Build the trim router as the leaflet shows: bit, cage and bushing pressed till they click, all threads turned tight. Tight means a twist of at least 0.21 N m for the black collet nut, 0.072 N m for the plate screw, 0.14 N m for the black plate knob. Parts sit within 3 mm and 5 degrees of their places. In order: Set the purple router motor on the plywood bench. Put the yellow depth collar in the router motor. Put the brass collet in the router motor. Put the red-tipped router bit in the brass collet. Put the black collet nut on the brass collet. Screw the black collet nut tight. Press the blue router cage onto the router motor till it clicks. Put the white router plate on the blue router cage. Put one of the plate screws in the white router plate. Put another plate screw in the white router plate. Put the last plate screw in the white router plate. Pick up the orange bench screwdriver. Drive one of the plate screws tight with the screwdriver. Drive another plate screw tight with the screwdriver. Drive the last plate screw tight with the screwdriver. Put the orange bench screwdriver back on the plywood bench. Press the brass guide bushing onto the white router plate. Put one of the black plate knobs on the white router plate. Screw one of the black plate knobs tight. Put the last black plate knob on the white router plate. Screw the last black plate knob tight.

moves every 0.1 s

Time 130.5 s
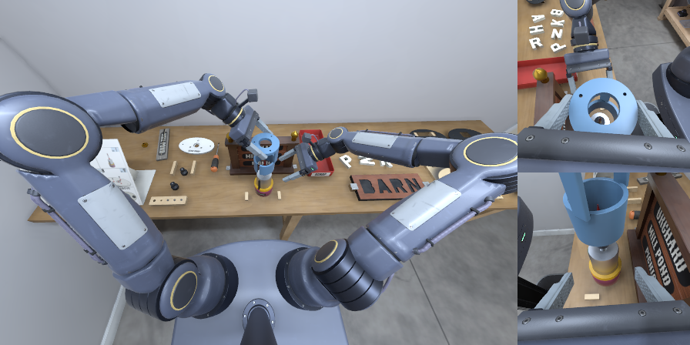C556 R523642349423564493492500600091e606564298 L508608347569571484478500402091e431540292 E497556

R499499499 L499528499
L498521499
L498510499
L499502499
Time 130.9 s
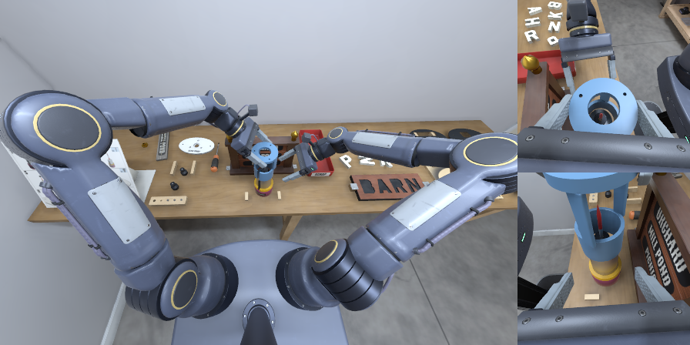C556 R523642349423564493492500600091e606564298 L508617347569571484478500402091e431542295 E497556

hold
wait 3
L498498498
hold
hold
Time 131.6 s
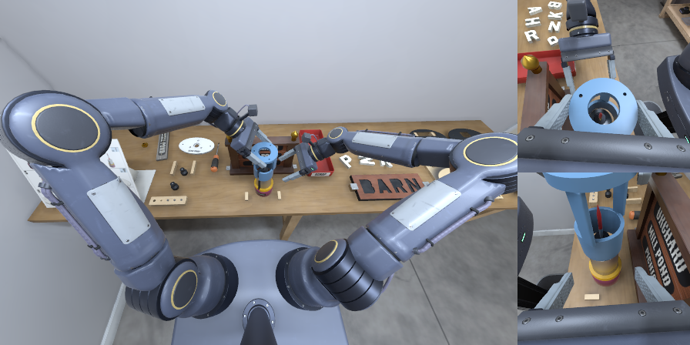C556 R523642349423564493492500600091e606564298 L507617347569571484478500402091e431541295 E497556

hold
L500508500501501499500
L501515500
L501513499500500500500
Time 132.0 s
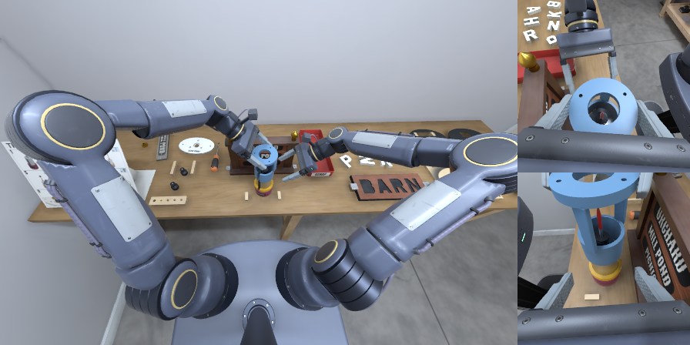C556 R523642349423564493492500600091e606564298 L508621347569570484477501403091e431543297 E497556

L500507499
L500503499
L499503499
hold
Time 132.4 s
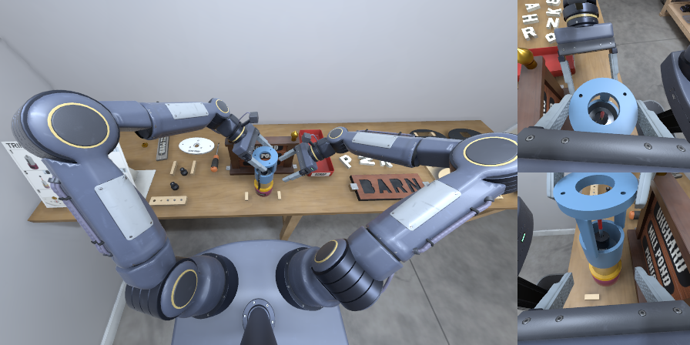C556 R523642349423564493492500600091e606564298 L508623347569571484478500403091e431543298 E497556

hold
hold
L499505499
L499513499
L499518499
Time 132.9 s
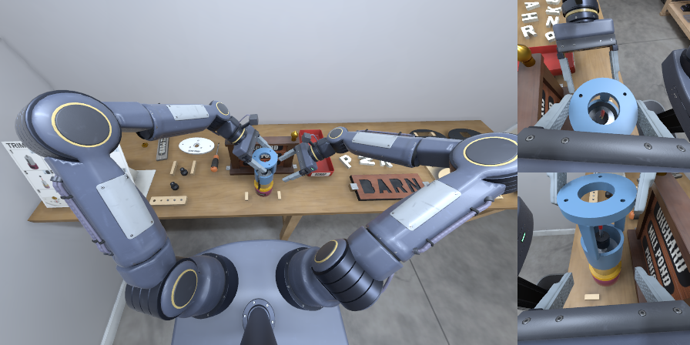C556 R523642349423564493492500600091e606564298 L508626348569571485478500403091e431544299 E497556

L499519499
L500517499
L500516498
L500514498
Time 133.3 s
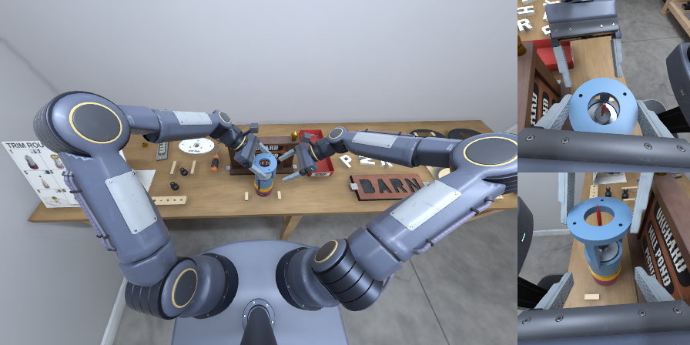C556 R523642349423564493492500600091e606564298 L508634347569571484478500403091e431547303 E497556

L499513499
L499511499
L499513499
L499515499
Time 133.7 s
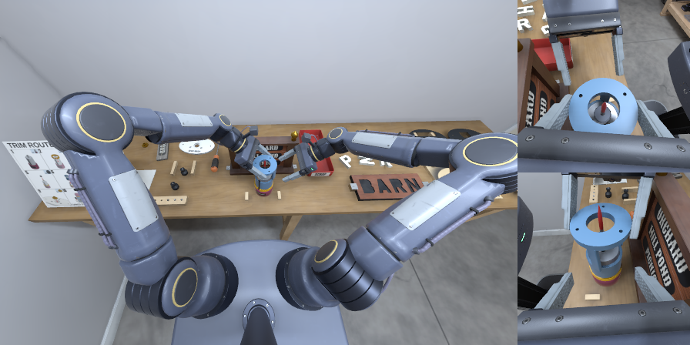C556 R523642350423564493492500600091e606564299 L508636348570570484478500403091e431548306 E497556

L499516499
hold
hold
hold
L499508498
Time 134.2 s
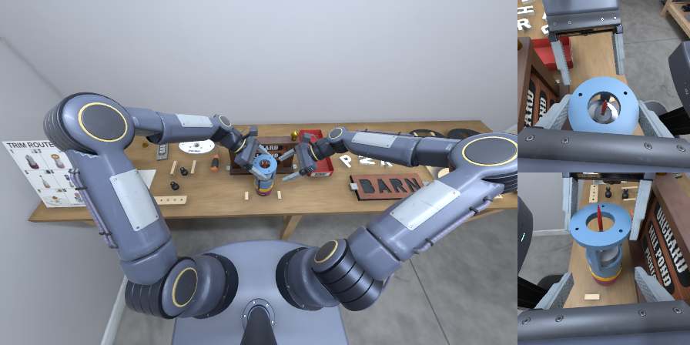C556 R523642350423564493492500600091e606564299 L508636348570569484478501403091e431549306 E497556

L498503498
L499499498
L499497498
L498496498
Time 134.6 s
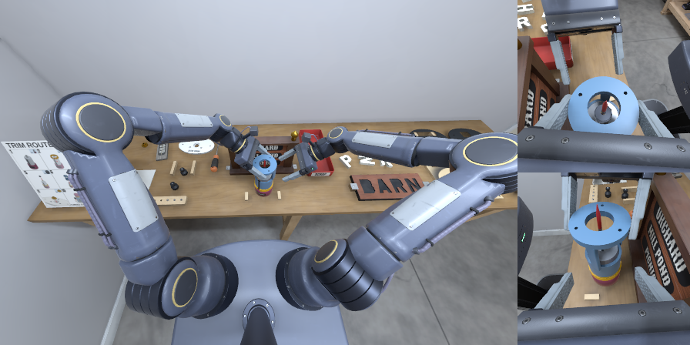C556 R523642349423564493492500600091e606564298 L508636347569571484478500403091e431548304 E497556

hold
hold
hold
L499499499
L499501499500500500517
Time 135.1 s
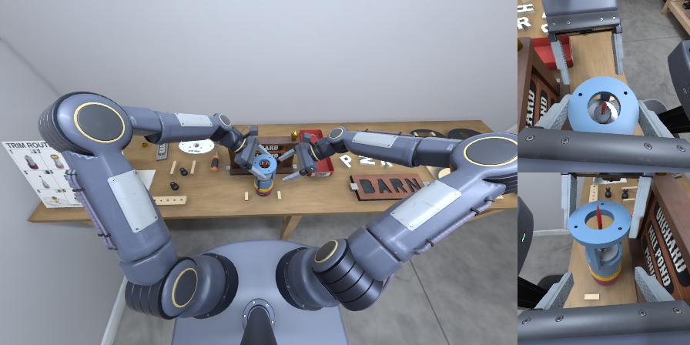C556 R523642349423564493492500600091e606564298 L508636347569571485478501403091e431548304 E497556

hold
hold
hold
hold
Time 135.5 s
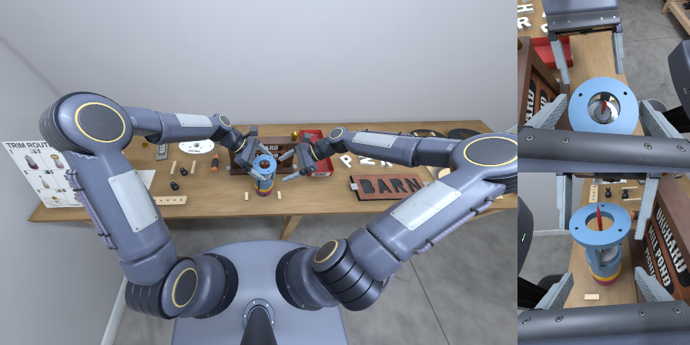C556 R523642349423564493492500600091e606564298 L508636347569571485478501403108e431548304 E497556

hold
L499498499
L499492499
L498485499
L498481500
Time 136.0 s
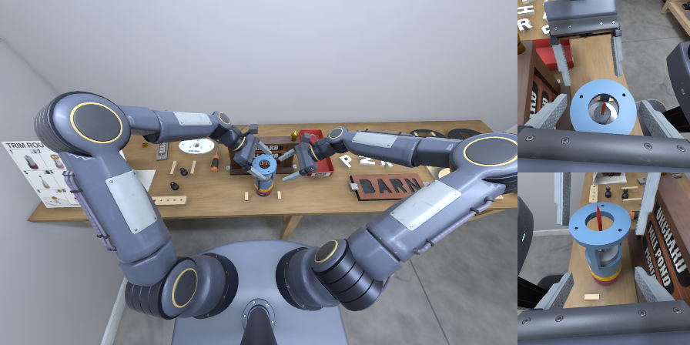C556 R523642349423564493492500600091e606564298 L508633347569571485478501403108e431547303 E497556

L498482500
L498489500
hold
L499499499
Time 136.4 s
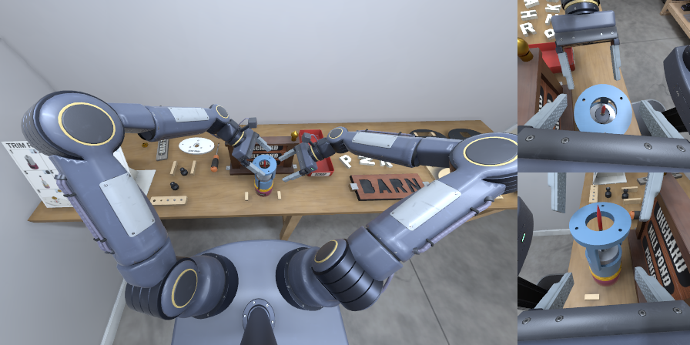C556 R523642349423564493492500600091e606564298 L507628348569571485478500403108e431545300 E497556

L500499499500500500460
L500499499500500500460
L500500499500500500460
L499500499500500500460
L499499499500500500465
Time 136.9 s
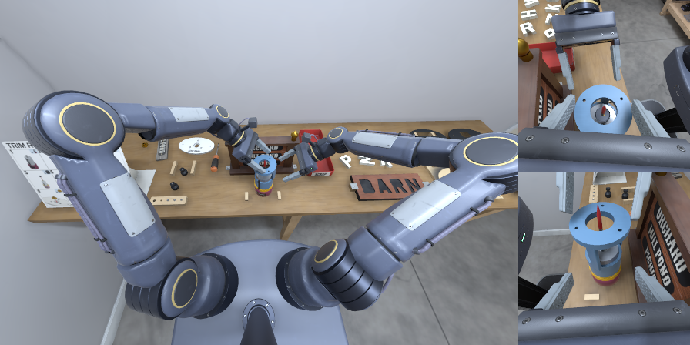C556 R523642349423564493492500600091e606564298 L507628348569571484478500403077e431545301 E497556

hold
hold
hold
L499500498
L499504498
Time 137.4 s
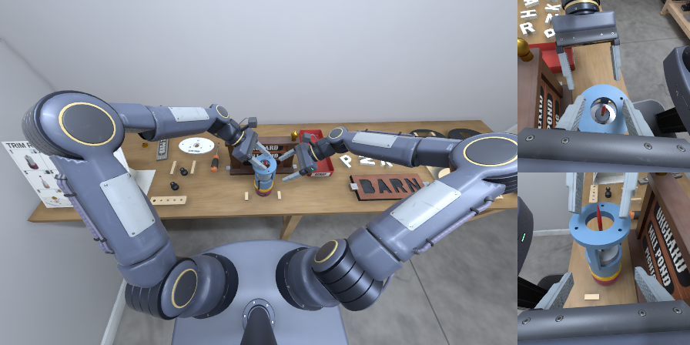C556 R523642349423564493492500600091e606564298 L507628348569571484478500403056e431545300 E497556

L499507499
L500506499
L500504499
hold
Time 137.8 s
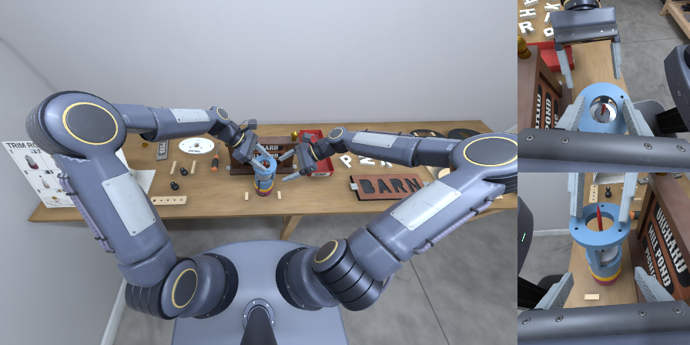C556 R523642349423564493492500600091e606564298 L507630348569570484478500403056e431546302 E497556

hold
L500507499
L500510499
L499513499
L499516498
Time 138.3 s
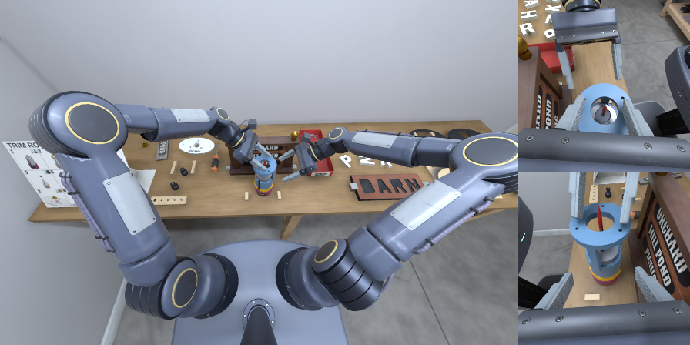C556 R523642350423564493492500600091e606564299 L508630349570569484478500402056e431546303 E497556

L498518498
L498519498
hold
hold
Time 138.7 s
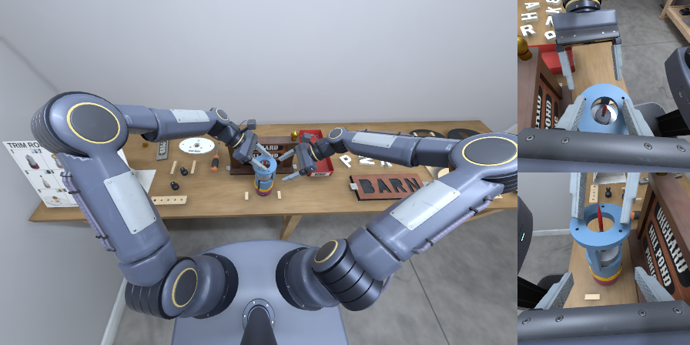C556 R523643350423564493492500600091e606564299 L508630349571568484478500402056e430547304 E497556

L498514498
L498509498
L499505498
L499502498
